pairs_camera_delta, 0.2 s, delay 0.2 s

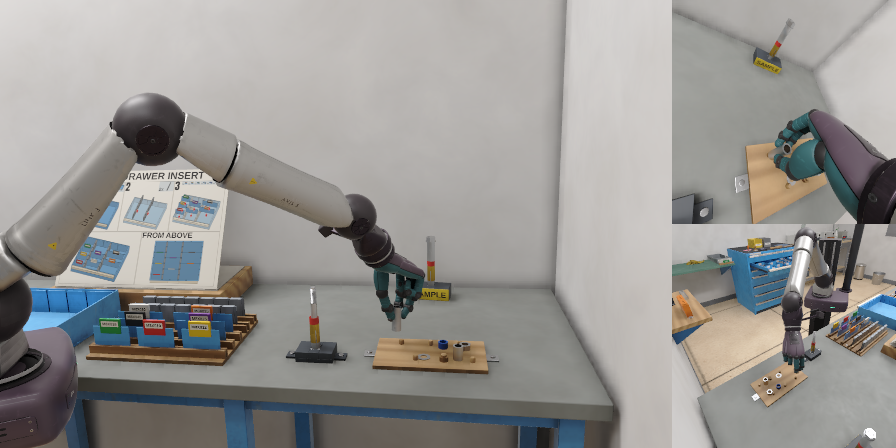R 112 167 1084, 5 98 21, 73 -18 66, 9, tips 15 36 123, 24 59 125, 6 60 125, -10 41 57, -22 41 52. Base. Camera 473, -4 -98 -21

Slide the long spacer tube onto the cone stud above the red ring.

position x=-71 y=-60 z=-24 rotation rx=-0.1 ry=-1.9 rz=-0.4 grip=-9 thumb thumb_x=+0 thumb_y=+15 thumb_z=-5 index index_x=-2 index_y=-7 index_z=-2 middle middle_x=+0 middle_y=-8 middle_z=-4 ring ring_x=-1 ring_y=+1 ring_z=+0 little little_x=+0 little_y=+0 little_z=+0 | base forward=+0 left=+0 turn_left=+0.0
